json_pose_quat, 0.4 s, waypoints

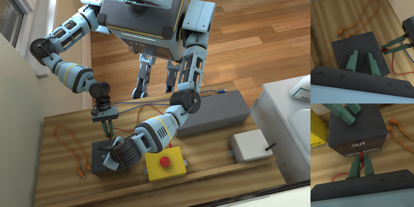R 577 -2 55, 63 35 -70, 49 -87 0, 12. L 667 49 106, -1 -63 -78, -100 3 -1, 25. Base. Camera 791 357 869, -46 -23 -86, -35 93 -6
{"right": {"position": [0.577, -0.002, 0.055], "rotation": [0.097, -0.892, -0.231, -0.377], "gripper": 0.012}, "left": {"position": [0.667, 0.049, 0.106], "rotation": [0.235, 0.657, -0.677, 0.234], "gripper": 0.025}, "base": [0.000, 0.000, 0.000]}

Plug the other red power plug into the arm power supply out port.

{"right": {"position": [0.587, 0.003, 0.055], "gripper": 0.000}, "left": {"position": [0.667, 0.048, 0.086], "rotation": [0.231, 0.660, -0.678, 0.228]}}
